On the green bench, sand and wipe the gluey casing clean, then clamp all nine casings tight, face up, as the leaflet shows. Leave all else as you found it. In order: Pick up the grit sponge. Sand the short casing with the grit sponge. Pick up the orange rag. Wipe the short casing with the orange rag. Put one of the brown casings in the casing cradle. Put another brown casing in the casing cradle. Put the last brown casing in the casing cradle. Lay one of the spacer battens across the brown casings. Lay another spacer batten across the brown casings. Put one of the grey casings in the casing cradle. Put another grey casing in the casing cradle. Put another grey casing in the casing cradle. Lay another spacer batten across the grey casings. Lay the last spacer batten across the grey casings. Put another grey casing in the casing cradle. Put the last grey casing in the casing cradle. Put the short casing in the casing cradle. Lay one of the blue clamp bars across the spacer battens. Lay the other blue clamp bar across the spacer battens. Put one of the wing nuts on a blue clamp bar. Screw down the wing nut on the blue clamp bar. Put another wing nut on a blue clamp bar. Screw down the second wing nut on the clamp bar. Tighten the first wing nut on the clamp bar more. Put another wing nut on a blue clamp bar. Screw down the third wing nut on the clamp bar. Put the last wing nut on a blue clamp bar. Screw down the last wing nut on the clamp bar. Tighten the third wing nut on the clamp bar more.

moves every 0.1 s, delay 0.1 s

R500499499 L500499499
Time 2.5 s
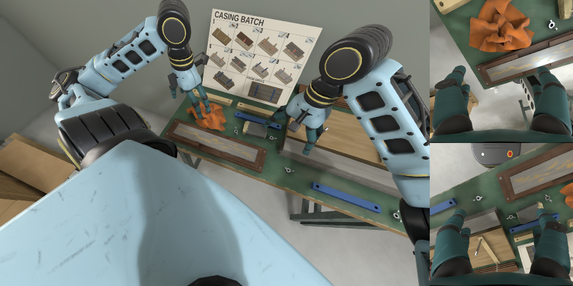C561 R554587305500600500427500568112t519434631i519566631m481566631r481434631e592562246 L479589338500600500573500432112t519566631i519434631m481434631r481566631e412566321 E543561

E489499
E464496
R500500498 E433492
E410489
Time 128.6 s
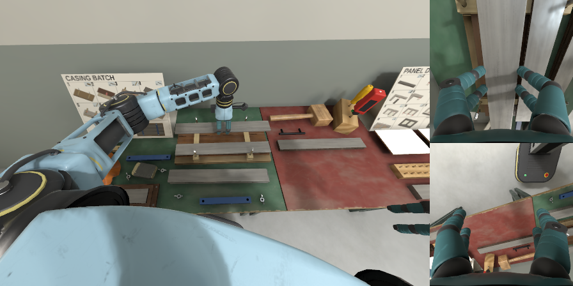C558 R610581251500600500404500527112t519434631i519566631m481566631r481434631e610540175 L508625349500600499503499400048t519532630i519468631m481468631r481532631e439572316 E516558

L499510499
hold
hold
hold
hold
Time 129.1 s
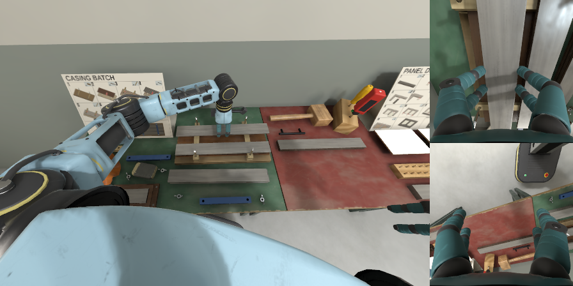C558 R610581251500600500404500527112t519434631i519566631m481566631r481434631e610540175 L508629349500600500503500400048t519532630i519468631m481468631r481532631e439574316 E516558

hold
L499507498
L499516496
L499520496
L498518497t500477493i500537486m500536486r500465487
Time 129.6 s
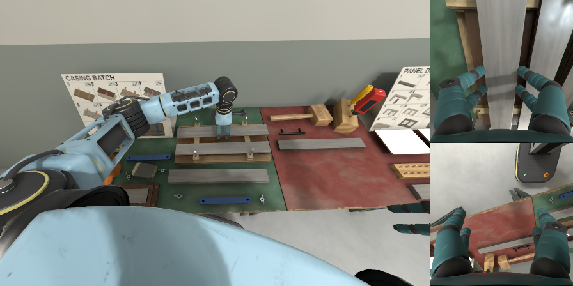C558 R610581251500600500404500527112t519434631i519566631m481566631r481434631e610540175 L508633349500600500503500400048t519532630i519468631m481468631r481532631e439575315 E516558

L499512498t500492499i500513498m500513498r500487498
Lt500501500i500499500m500499500r500501500
Lt500503500i500497500m500497500r500503500
Lt500504500i500496500m500496500r500504500
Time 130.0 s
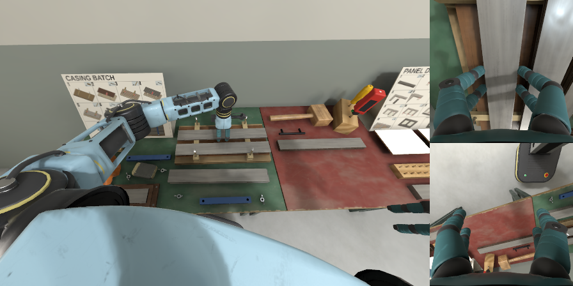C558 R610581251500600500404500527112t519434631i519566631m481566631r481434631e610540175 L508637348500600500503500400052t519534630i519466631m481466631r481534631e440577314 E516558

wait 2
Lt500501500r500502500
L498499499i500499500m500499500
Lt500501501
hold
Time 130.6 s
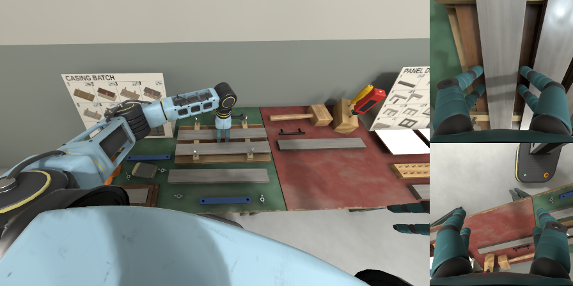C558 R610581251500600500404500527112t519434631i519566631m481566631r481434631e610540175 L508637348500600500503500400058t519537630i519463631m481463631r481537631e440577314 E516558

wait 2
L499499500497500500500
L499497500494500499500
L499496501490500499500
L499495501487500499500
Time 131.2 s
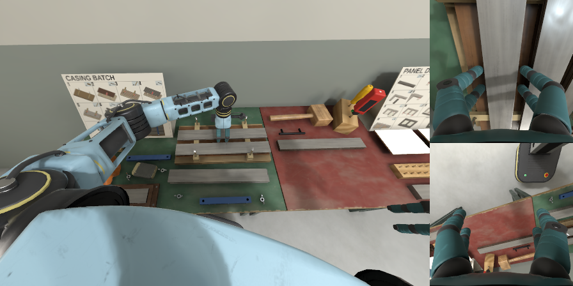C558 R610581251500600500404500527112t519434631i519566631m481566631r481434631e610540175 L508637348500600497503497400059t519538631i519462631m481463631r481538631e440577315 E516558

L500495500488500500500
L499496498490500500500
L499498492
L499499487
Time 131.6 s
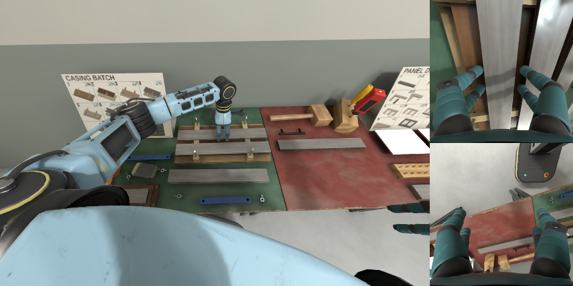C558 R610581251500600500404500527112t519434631i519566631m481566631r481434631e610540175 L508635348501599483503483401059t519538631i519462631m481462631r481538631e444576315 E516558

L499499485
L499499485
hold
L499500494
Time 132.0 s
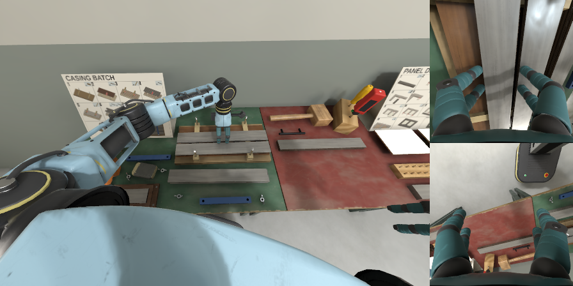C558 R610581251500600500404500527112t519434631i519566631m481566631r481434631e610540175 L508635344501598482503482402060t519538631i519462631m481462631r481538631e442577315 E516558

hold
hold
hold
L499490500
L499482499t499502500i500499500m500498500r500502500
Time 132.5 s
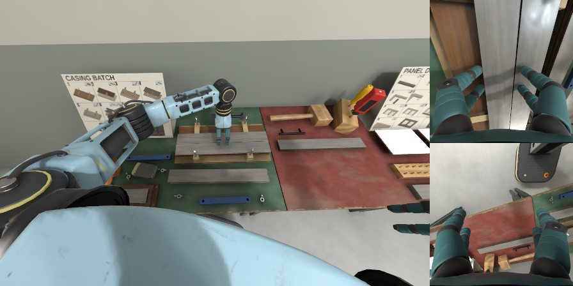C558 R610581251500600500404500527112t519434631i519566631m481566631r481434631e610540175 L508635343501598481503481402060t519538631i519462631m481462631r481538631e442578314 E516558

L498478489501500500500
L496483475502500500500e484497500
L494489459504501500500e477501497
L492495447506501500500e474505494
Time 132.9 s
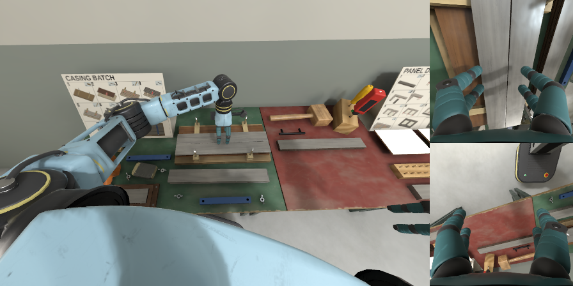C558 R610581251500600500404500527112t519434631i519566631m481566631r481434631e610540175 L508629340501599483503483402062t518539631i519461631m481461631r481539631e439576315 E516558

L491498439507501500500e476508492
L491500436507501500500
L491500436507501501500
L492500439506501501500
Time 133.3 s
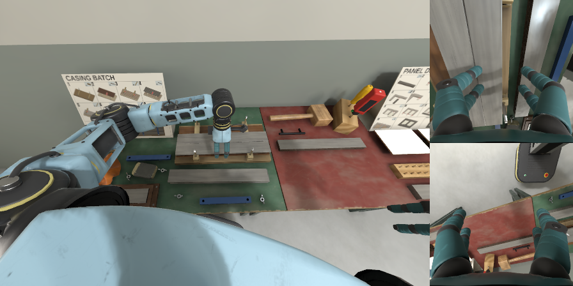C558 R610581251500600500404500527112t519434631i519566631m481566631r481434631e610540176 L506628321501600492502492400062t518540631i519461631m481460631r481539631e430578312 E516558

L493500449505501500500
L495500463503501500500
L496500478502500500500
hold
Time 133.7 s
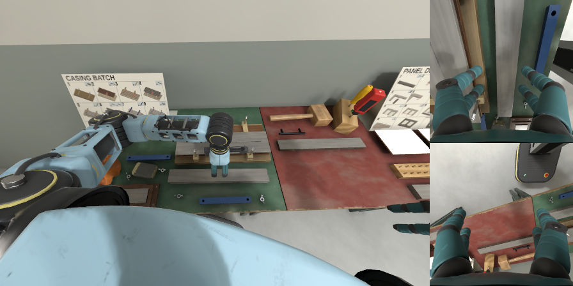C558 R610581251500600500404500527112t519434631i519566631m481566631r481434631e610540176 L504628303500600499501499400062t518540631i519461631m481460631r481539631e428582310 E516558

hold
hold
hold
L499500499
hold
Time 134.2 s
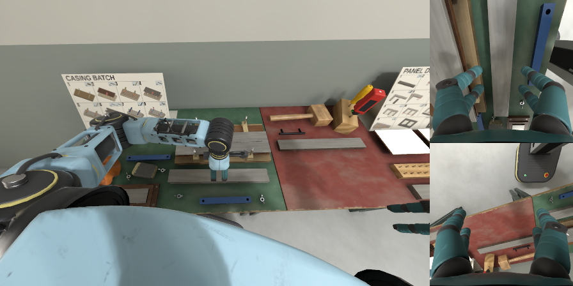C558 R610581251500600500404500527112t519434631i519566631m481566631r481434631e610540176 L504628301500600500501500400062t518540631i519461631m481460631r481539631e428582310 E516558

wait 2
L499511499
L499523499
L498534499
L498537499
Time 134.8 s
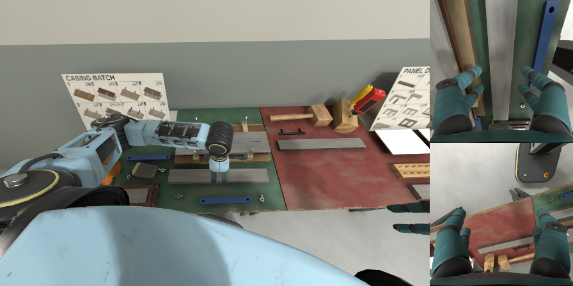C558 R610581251500600500404500527112t519434631i519566631m481566631r481434631e610540176 L504633301500600500501500400062t518540631i519461631m481460631r481539631e428583309 E516558

L498535499e499508494
L499528499
L499517499500500500500
hold
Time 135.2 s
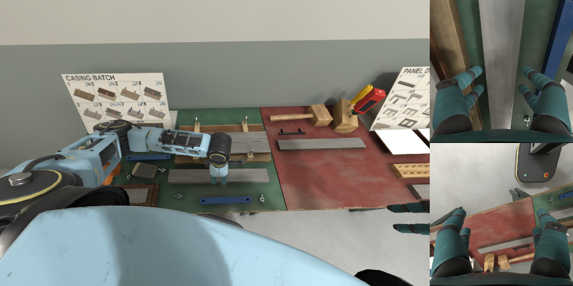C558 R610581251500600500404500527112t519434631i519566631m481566631r481434631e610540176 L503644301500600500501500400062t518540631i519461631m481460631r481539631e427586307 E516558

L499502500
Lt500494500i500505500m500506500r500495500
Lt500489500m500511500
Lt500494500i500505500m500505500r500495500
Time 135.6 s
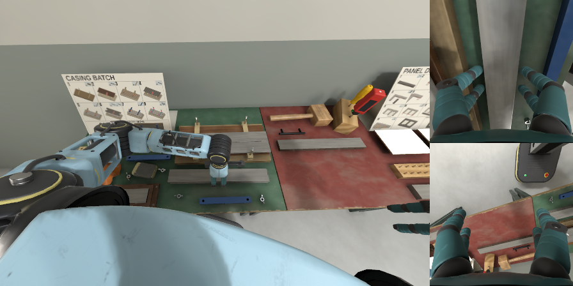C558 R610581251500600500404500527112t519434631i519566631m481566631r481434631e610540176 L503645301500600499501499400058t518537631i519463631m481462631r481538631e428587307 E516558

Lt500495500i500505500m500505500r500495500
Lt500501500i500501500m500499500r500495500
Lr500495500
Lt500493499i500510499m500510499r500491499
Lt500480495i500529493m500529493r500473493
Lt500470489i500544482m500544482r500458482
